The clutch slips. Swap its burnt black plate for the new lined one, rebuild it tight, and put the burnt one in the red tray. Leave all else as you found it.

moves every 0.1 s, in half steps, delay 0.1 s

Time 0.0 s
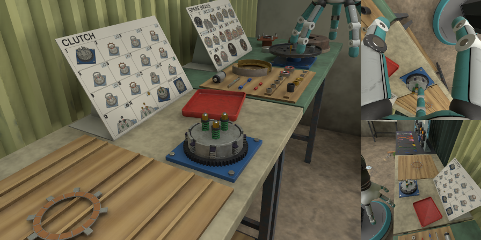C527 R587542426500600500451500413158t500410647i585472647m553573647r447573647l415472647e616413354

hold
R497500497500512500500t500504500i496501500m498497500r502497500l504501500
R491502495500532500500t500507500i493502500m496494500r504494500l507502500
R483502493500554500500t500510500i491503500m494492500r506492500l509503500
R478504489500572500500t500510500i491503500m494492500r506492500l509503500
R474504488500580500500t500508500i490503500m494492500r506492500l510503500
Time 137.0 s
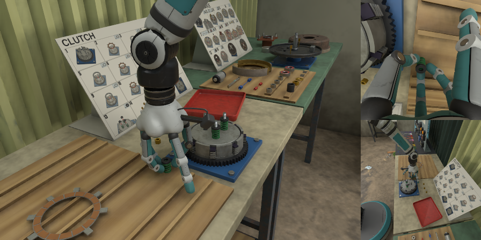C527 R487591380500600500402500481021t500481647i597469642m511515647r490514646l409471644e553453357

Ri509497493m501502500l487496491
Rl490496493
Ri504499497l492497494
R502484501l495498495
R502466501i504499497
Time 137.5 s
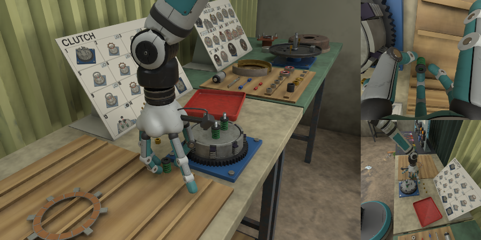C527 R487592380500600500402500481031t500476647i607466635m514519646r487519647l390464632e553453357

R510444503i504498496l498499498
R522430509500498500500l498499498
R547422523500496500500i503499497
R573422535500496500500i503499497l498500498
R593432544500494500500
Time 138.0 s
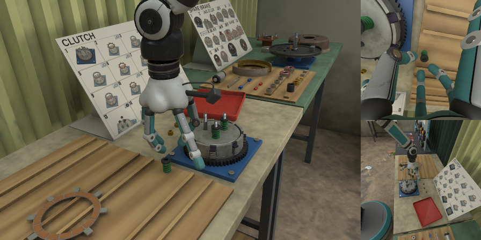C527 R492577382500600500402500480031t500476647i610464631m514519646r487519647l389464631e561443356

R601450546498494499500l499500499
R588482540499494497500
R566516531501494498500
R536542518
R515552507
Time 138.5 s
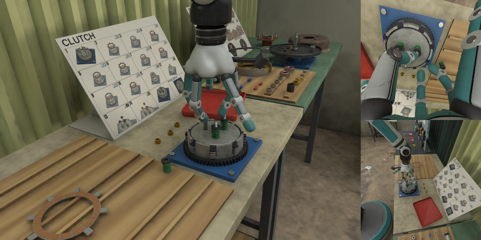C527 R514569392499600500403499474031t500476647i611464631m514519646r487519647l387464629e575431359

R504544501
R503530499
R503516499
hold
hold
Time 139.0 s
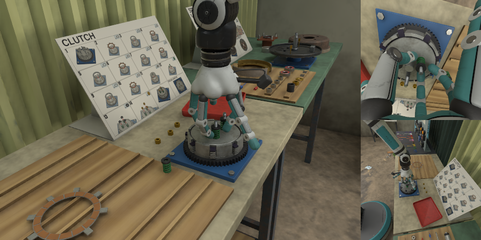C527 R516579392500600500403500474031t500476647i611464631m514519646r487519647l387464629e571435362

hold
Rt500503500m499498500r502497500
Rt500505500m497497500r503495500
Rt500505500m497497500r503495500
Rt500505500m497496500r504495499
Rt500505500m498496500r504495499
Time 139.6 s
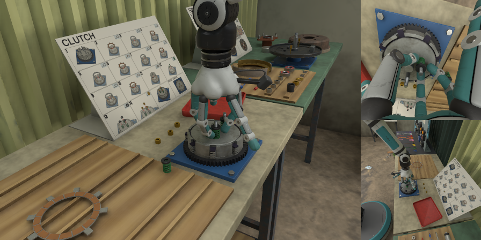C527 R516579392500600500403500474022t500481647i611464631m511516646r489514647l387464629e570435362

Rt500505500m498496500r504496500
Rt500505500m497496500r502498500
Rt500502499m499499499r501499499
Rt500505497i501500499m498497498r502496497l501500501
Rt500508495i498501502m496495496r504493496l506502505
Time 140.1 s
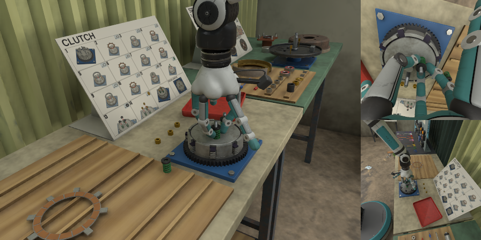C527 R516579392500600500403500474015t500485648i611464631m510514647r492512647l387464629e571435362

R502492501i494502505m496494496r505493496
R502478501t500508496i493502506l506502505
R502460501i493502505l506502505
R502446501i494502505l506502505
R495442496500502500500l506502504
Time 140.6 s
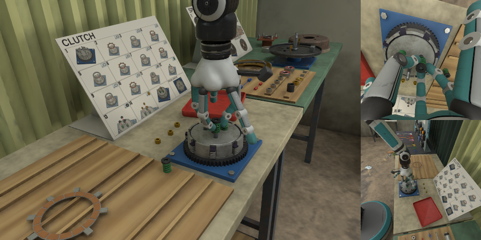C527 R516573392500600500403500474013t500486647i603467638m509513646r493511647l396466636e573433361

R478452485500508500500i495502503l506502504
R455474469500512500500i497501502l507502504
R431502453500514500500i498501501r503494497l507502504
R415526444500516500500i497501502l507502504
R411544441498514499500l506502503
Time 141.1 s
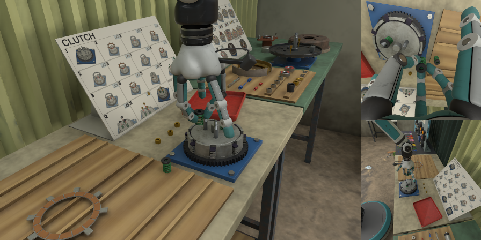C527 R504567385500600500401500483013t500486647i598469641m509513646r493511647l405469642e572432356

R415552442499514502500
R422562447499514502500
R436568455499514502500
R457568470499512502500
R476558484499508502500
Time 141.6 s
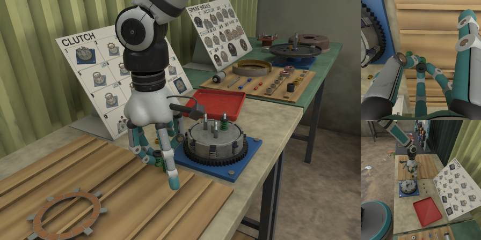C527 R483583371501600500400501496013t500486647i595469643m509513646r493510647l410471645e555448352

R491542495
R500524500
Rm498494497l501500500
hold
hold
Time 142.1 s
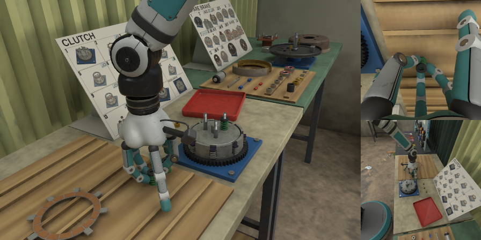C527 R481591370500600500400500499013t500486647i595469643m509513646r493510647l411471645e550456352

hold
Rt500505497m498497498r502497498
Rt500501500m500499500r500499500
Rt500499500m500501500r499500500
Rr499500500
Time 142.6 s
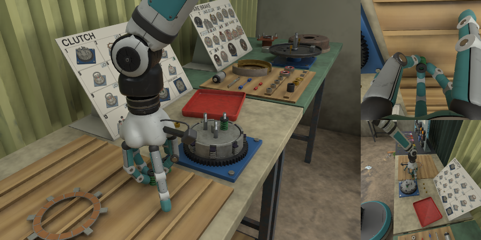C527 R481591370500600500400500499014t500485647i595469643m510513646r492511647l411471645e550456352

R502500501t500499499m501501499r499501499
Rm501501500
R502498501t500495500i501500499m503503500r497504500l498500499
Rt500492500i509497494m505506500r495507500l489497495
Rt500494500i513496491m504505500l487496492
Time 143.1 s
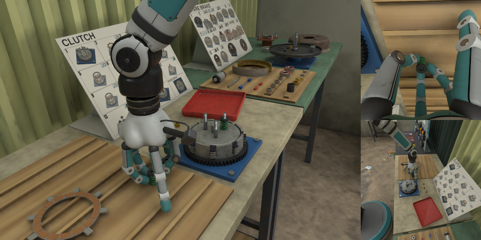C527 R480592370500600500400500499021t500481647i595469643m512516646r490513646l410471644e550456352

Ri513495490m502503500l485495490
Ri509497492m500500501l488496491
Ri504498496
R502492501i504499496l494498496
R502476501i502499498l496498496
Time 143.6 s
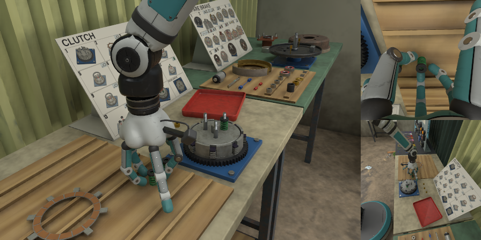C527 R481591370500600500400500499031t500477647i608465634m514519647r486519646l391465632e550456352

R506458502500504500500
R511438505500512500500l498499498
R522426517500530500500
R545422537500556500500
R569428555500572500500
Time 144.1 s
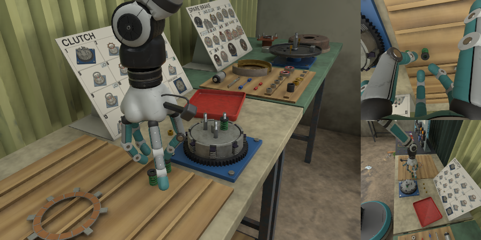C527 R484577372500600500401500515031t500477647i607465634m514519647r486519646l387463629e555447352

R582442565500576500500
R589456570500574500500
R593468573500572500500
R595480573498574499500
R593494573499580497500
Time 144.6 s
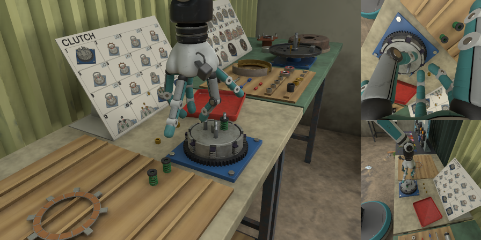C527 R506565390499600500433499574031t500477647i607465634m514519647r486519646l387463629e571432357

R582508565501580498500
R557528545501564498500
R532542525500542500500
R514552509501520498500
R506548502
